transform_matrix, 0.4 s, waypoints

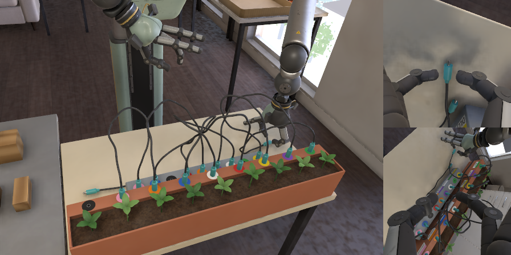R 477 -38 323, 17 63 -76, 55 58 61, 27, tips 0 -23 145, 23 103 129, 0 21 146, -23 103 129. L 552 301 19, -1 1 -100, 98 20 -1, 24, tips 0 22 129, 23 -100 131, 0 -20 130, -23 -103 129. Base. Camera 1162 -278 711, -70 32 -64, 36 93 7
right matrix: -0.820 0.546 0.173 0.477 0.518 0.580 0.628 -0.038 0.242 0.605 -0.758 0.323; gripper: 0.027; thumb: 0.000 -0.023 0.145; index: 0.023 0.103 0.129; middle: 0.000 0.021 0.146; ring: -0.023 0.103 0.129
left matrix: -0.204 0.979 -0.010 0.552 0.979 0.204 0.005 0.301 0.007 -0.008 -1.000 0.019; gripper: 0.024; thumb: 0.000 0.022 0.129; index: 0.023 -0.100 0.131; middle: 0.000 -0.020 0.130; ring: -0.023 -0.103 0.129
base: 0.000 0.000 0.000

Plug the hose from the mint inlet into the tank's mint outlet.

right matrix: -0.820 0.545 0.173 0.477 0.518 0.580 0.629 -0.038 0.242 0.605 -0.758 0.323; thumb: 0.000 -0.023 0.144; index: 0.023 0.103 0.128; middle: 0.000 0.020 0.146; ring: -0.023 0.102 0.129
left matrix: -0.207 0.978 -0.010 0.552 0.978 0.207 0.005 0.300 0.007 -0.009 -1.000 -0.004; gripper: 0.023; index: 0.023 -0.104 0.128; middle: 0.000 -0.020 0.131
